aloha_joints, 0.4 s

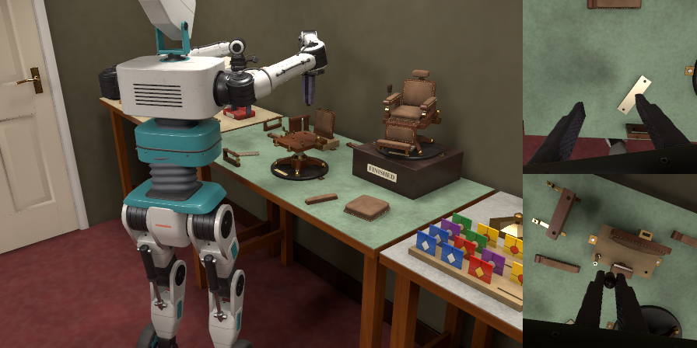R joints 105 39 -103 60 -78 93 -135, 583 -333 192, 0 1 -100, -43 -90 -1, 17. L joints 91 -4 -78 72 87 -102 51, 452 -78 177, 0 0 -100, -42 -91 0, 76. Torso joints 392. Base. Camera -1421 -805 753, 87 30 -40, 31 -95 -4
[1.587, -0.065, -1.361, 1.255, 1.519, -1.773, 0.884, 0.60, 1.836, 0.677, -1.792, 1.046, -1.359, 1.628, -2.349, 0.13, 0.392, 0.000, 0.000, 0.000]

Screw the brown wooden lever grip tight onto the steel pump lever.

[1.587, -0.064, -1.361, 1.255, 1.519, -1.773, 0.884, 0.60, 1.775, 0.618, -1.769, 1.029, -1.380, 1.584, -2.640, 0.00, 0.392, 0.000, 0.000, 0.000]
